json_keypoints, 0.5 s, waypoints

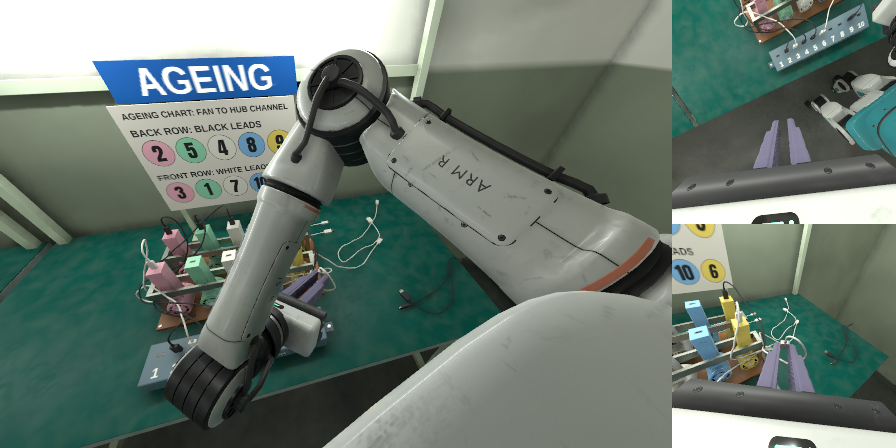R 389 -153 171, 50 -71 -50, -82 -57 0, 15. L 330 292 340, 0 0 -100, -56 -83 0, 14. Base. Head -31 42. Camera 141 -43 567, 63 -39 -67, -52 -85 0
{"right": {"points": [328.6, -67.6, 230.6, 402.8, -142.7, 171.0, 374.3, -162.6, 170.8]}, "left": {"points": [329.2, 291.7, 460.3, 319.9, 277.2, 340.3, 339.1, 305.8, 340.3]}, "base": [0.0, 0.0, 0.000], "head": [-0.546, 0.735]}

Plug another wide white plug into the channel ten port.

{"right": {"points": [306.5, -87.7, 208.7, 376.8, -116.7, 115.4, 367.1, -134.2, 115.6]}, "left": {"points": [329.2, 291.7, 460.2, 319.9, 277.3, 340.2, 339.0, 305.9, 340.2]}, "base": [-0.1, 0.0, 0.000], "head": [-0.547, 0.735]}
